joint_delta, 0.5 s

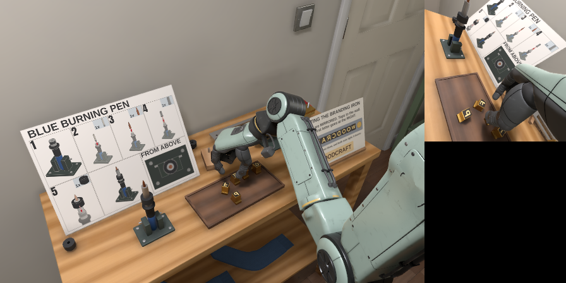R joints 3 5 108 30 -90 -50, 543 88 899, 1 0 -100, 61 80 0, 16, tips 19 31 148, 20 81 150, 8 52 90, -13 49 80. Torso joints 716. Base. Camera -63 294 1532, 75 -19 -63, -26 -96 -2

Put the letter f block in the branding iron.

R488489489509509476499t500500500i500500500m500500500r500500499 B500500500
